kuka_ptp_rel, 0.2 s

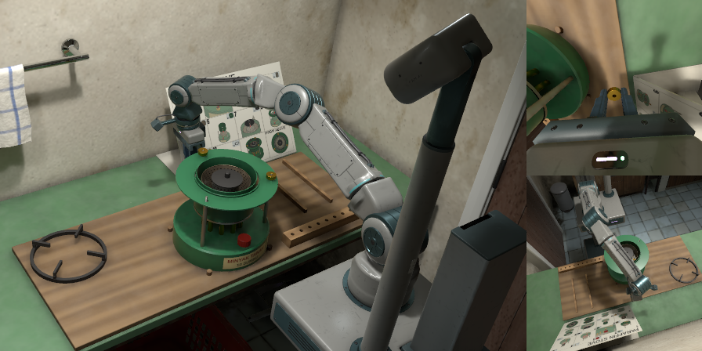R joints 3 67 34 52 -36 77 -59, 717 102 130, -10 -9 -99, 99 -11 -9, 24. Torso joints 576. Base. Camera -630 977 1253, 62 -53 -58, -58 -81 12

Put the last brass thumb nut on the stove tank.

PTP_REL {A1 2.31, A2 -3.96, A3 6.34, A4 4.05, A5 -2.25, A6 1.47, A7 -14.81}
GRIP(20.3)
SET_torso({t1 -1.2})
